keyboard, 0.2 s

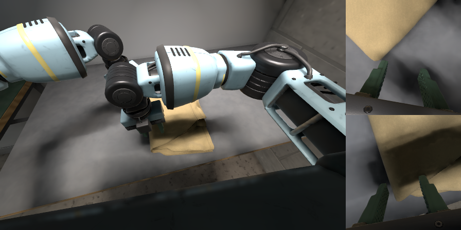R -67 376 202, 15 99 2, 97 -15 18, 49. L -154 360 359, 12 99 6, -76 13 -63, 49. Base. Head -9 54. Camera 1242, 0 81 58, 100 0 0

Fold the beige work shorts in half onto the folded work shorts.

R> a3 f1 s1 L> d12 f5 w4 e7
